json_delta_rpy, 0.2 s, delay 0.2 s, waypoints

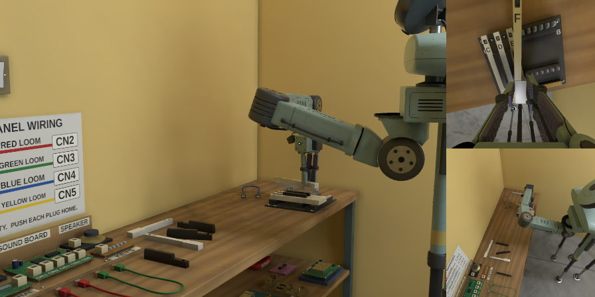R 493 -383 96, 0 1 -100, -52 -86 -1, 22. Base. Camera 315 1402 440, 25 -96 -14, -97 -26 0

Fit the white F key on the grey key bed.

{"arm": {"position": {"x": -32.1, "y": -13.4, "z": -14.0}, "rotation": {"roll": 0.0, "pitch": 0.1, "yaw": 13.8}, "grip": 0.00}, "base": {"forward": -0.1, "left": 0.4, "turn_left": 0.0}}
